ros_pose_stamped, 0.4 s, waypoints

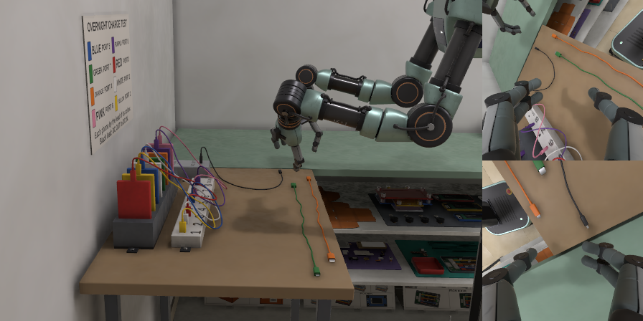R 504 -226 957, 4 3 -100, 97 -23 4, 67, tips 0 -49 146, 12 35 137, -12 35 137. L 499 119 1018, 10 -66 -75, -60 56 -57, 71, tips 0 49 146, 12 -40 147, -12 -39 147. Base. Camera 301 1529 1398, 22 -94 -27, -97 -23 1
right_pose: {position: {x: 0.5037, y: -0.2257, z: 0.9569}, orientation: {x: 0.783, y: 0.621, z: 0.025, w: 0.003}}
right_gripper: {position: 0.0668}
right_thumb: {thumb_x: 0.0000, thumb_y: -0.0487, thumb_z: 0.1457}
right_index: {index_x: 0.0115, index_y: 0.0352, index_z: 0.1369}
right_middle: {middle_x: -0.0115, middle_y: 0.0352, middle_z: 0.1369}
left_pose: {position: {x: 0.4990, y: 0.1192, z: 1.0179}, orientation: {x: 0.313, y: -0.880, z: 0.350, w: 0.067}}
left_gripper: {position: 0.0712}
left_thumb: {thumb_x: 0.0000, thumb_y: 0.0489, thumb_z: 0.1459}
left_index: {index_x: 0.0115, index_y: -0.0403, index_z: 0.1471}
left_middle: {middle_x: -0.0115, middle_y: -0.0387, middle_z: 0.1468}
base: {forward: 0.0000, left: 0.0000, turn_left: 0.000}

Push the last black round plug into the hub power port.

right_pose: {position: {x: 0.5340, y: -0.2201, z: 0.9436}, orientation: {x: 0.752, y: 0.659, z: 0.015, w: 0.003}}
right_gripper: {position: 0.0362}
right_thumb: {thumb_x: 0.0000, thumb_y: -0.0317, thumb_z: 0.1305}
right_index: {index_x: 0.0115, index_y: 0.0184, index_z: 0.1309}
right_middle: {middle_x: -0.0115, middle_y: 0.0188, middle_z: 0.1309}
left_pose: {position: {x: 0.5272, y: 0.1171, z: 1.0280}, orientation: {x: 0.306, y: -0.879, z: 0.358, w: 0.077}}
left_gripper: {position: 0.0395}
left_thumb: {thumb_x: 0.0000, thumb_y: 0.0336, thumb_z: 0.1459}
left_index: {index_x: 0.0115, index_y: -0.0205, index_z: 0.1471}
left_middle: {middle_x: -0.0115, middle_y: -0.0197, middle_z: 0.1469}
